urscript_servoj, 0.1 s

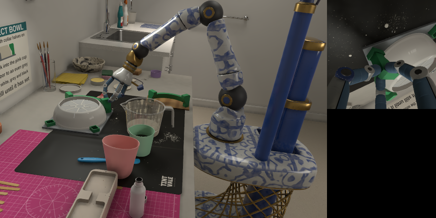R joints 35 21 22 110 32 33 -88, 571 -35 68, 43 32 -85, 55 65 52, 12, tips 0 -10 143, 14 7 144, -15 7 145. Torso joints 379. Base. Camera 294 1059 549, 3 -91 -41, -99 -8 10
servoj([0.6036, 0.3740, 0.3898, 1.9267, 0.5606, 0.5755, -1.5345])
rq_move(233)
set_thumb([0.000, -0.010, 0.143])
set_index([0.014, 0.007, 0.144])
set_middle([-0.015, 0.007, 0.145])
set_torso([0.379])
set_base([0.000, 0.000, 0.0000])

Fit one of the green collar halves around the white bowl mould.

servoj([0.5966, 0.3772, 0.3829, 1.9187, 0.5514, 0.5862, -1.5216])
rq_move(228)
set_thumb([0.000, -0.009, 0.143])
set_index([-0.016, -0.004, 0.121])
set_middle([0.017, -0.003, 0.121])
